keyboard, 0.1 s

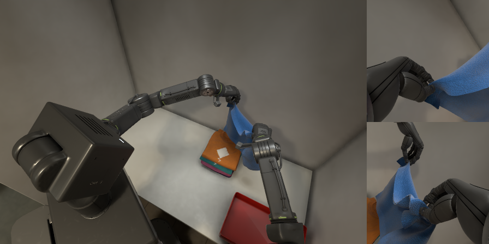R 288 667 460, 11 93 35, 29 -37 88, 2, tips 16 35 103, 19 50 106, 3 49 105, -11 43 102, -23 44 92. L 232 667 647, 29 95 10, -91 31 -29, 0, tips 14 -37 102, 18 -50 106, 4 -48 105, -10 -44 102, -23 -45 92. Base. Camera 1069, -1 78 62, 100 1 0

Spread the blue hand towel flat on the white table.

R> x2 B -15 24 1.2
